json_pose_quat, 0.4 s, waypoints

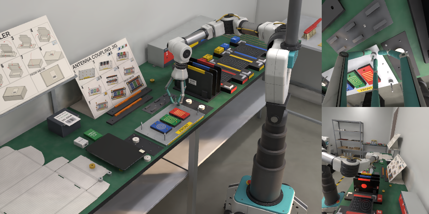R 533 -42 17, 5 12 -99, -96 -26 -7, 26, tips 0 -21 199, 14 8 198, -18 11 200. Base. Camera -221 1916 1368, 33 -77 -55, -92 -39 0
{"arm": {"position": [0.533, -0.042, 0.017], "rotation": [0.061, -0.792, 0.607, 0.018], "gripper": 0.026, "thumb": [0.000, -0.021, 0.199], "index": [0.014, 0.008, 0.198], "middle": [-0.018, 0.011, 0.200]}, "base": [0.000, 0.000, 0.000]}

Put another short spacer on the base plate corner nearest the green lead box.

{"arm": {"position": [0.533, -0.042, 0.027], "gripper": 0.029, "index": [0.017, 0.010, 0.199]}}
